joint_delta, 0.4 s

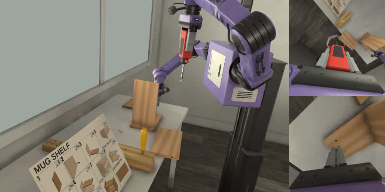R joints 64 88 83 121 50 73 -117, 351 -380 867, 0 0 -100, 71 70 0, 6. L joints 140 49 89 115 86 135 38, 318 151 1333, 1 -1 -100, 27 -96 1, 46. Torso joints 844. Base. Camera 523 1101 1458, -5 -94 -34, -100 3 7

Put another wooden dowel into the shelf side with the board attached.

R481477473476487452528494 L501500500499500501499490 B500500500
